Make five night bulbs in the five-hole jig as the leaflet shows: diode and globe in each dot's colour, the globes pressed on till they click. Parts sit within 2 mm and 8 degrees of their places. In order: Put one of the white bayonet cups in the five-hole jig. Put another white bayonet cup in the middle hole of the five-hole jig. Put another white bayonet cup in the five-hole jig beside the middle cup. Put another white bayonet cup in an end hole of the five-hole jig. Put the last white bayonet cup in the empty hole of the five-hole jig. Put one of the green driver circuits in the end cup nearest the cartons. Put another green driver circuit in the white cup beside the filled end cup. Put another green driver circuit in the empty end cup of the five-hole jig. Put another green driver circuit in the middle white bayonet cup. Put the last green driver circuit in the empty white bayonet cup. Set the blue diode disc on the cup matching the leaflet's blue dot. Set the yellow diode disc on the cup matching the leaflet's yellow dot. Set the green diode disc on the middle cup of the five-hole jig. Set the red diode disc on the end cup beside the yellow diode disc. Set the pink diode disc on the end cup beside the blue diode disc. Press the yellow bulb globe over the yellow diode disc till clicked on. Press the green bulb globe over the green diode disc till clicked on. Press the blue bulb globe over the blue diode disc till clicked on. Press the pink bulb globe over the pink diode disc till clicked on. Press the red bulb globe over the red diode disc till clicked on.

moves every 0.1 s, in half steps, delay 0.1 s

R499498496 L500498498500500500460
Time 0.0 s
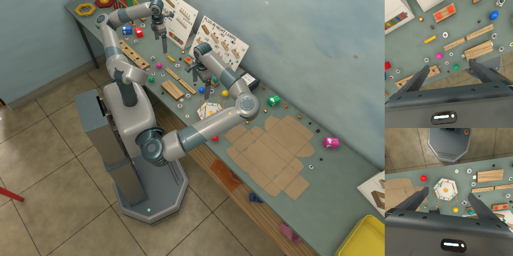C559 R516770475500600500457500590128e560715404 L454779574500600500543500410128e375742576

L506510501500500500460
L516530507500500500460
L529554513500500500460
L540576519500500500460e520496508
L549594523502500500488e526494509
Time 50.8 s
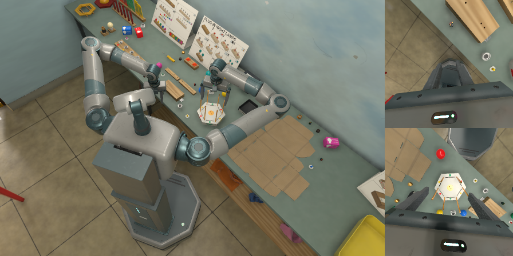C559 R536794474500600500406500533128e602738423 L453824494499600500600501506044e375730511

L643506503e642510507
L616506502
L590504501
L555502502
L527498501
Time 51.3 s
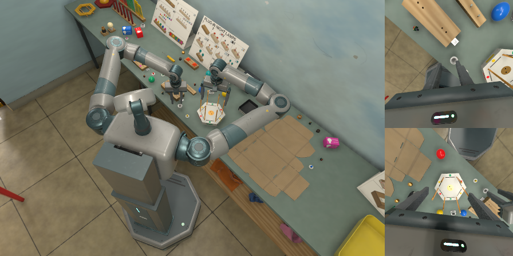C559 R536794474500600500406500533128e602738423 L482826495499600500600501506044e403732514

hold
hold
hold
hold
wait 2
R495496497 L496500499
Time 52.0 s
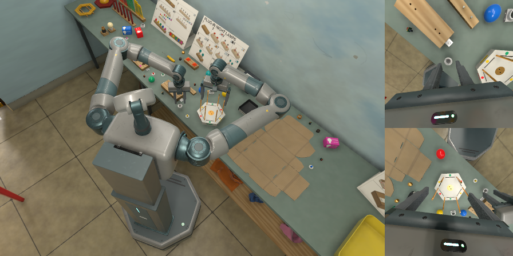C559 R536794474500600500406500533128e602738423 L485826495500600500600500506044e406733514

hold
hold
L496498501
hold
hold
hold
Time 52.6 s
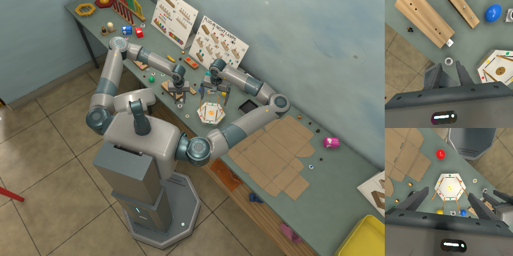C559 R535794473500600500406500533128e602738423 L485826496500600500600500506044e405733514

L498526498
L498550498
L498558498
L498546498
L498530498
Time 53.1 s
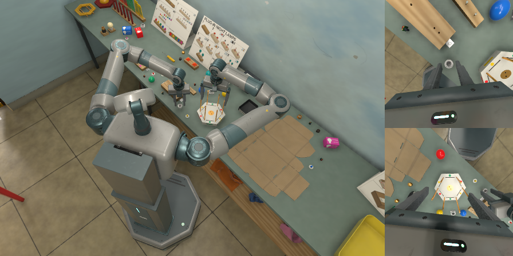C559 R535794473500600500406500533128e602738423 L485833496500600500600500506044e406737514

L498518498
hold
hold
hold
L500498498500500500460
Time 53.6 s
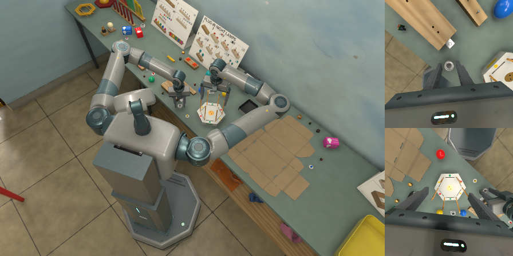C559 R535794473500600500406500533128e602738423 L485837496500600500600500506044e407740514

L500498498500500500460
L500498498500500500471
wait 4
L498494498
L498486498e502486498
L498470498e500478498
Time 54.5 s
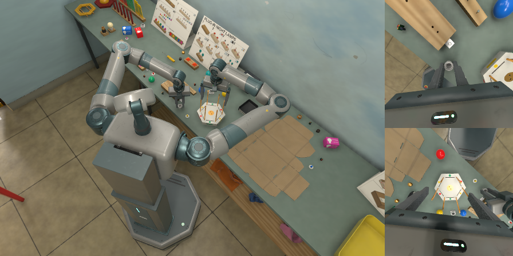C559 R535794473500600500406500533128e602738423 L485837496500600500600500506029e407740514

L498456498
L498446498
L498450498
L498466500
L498482498
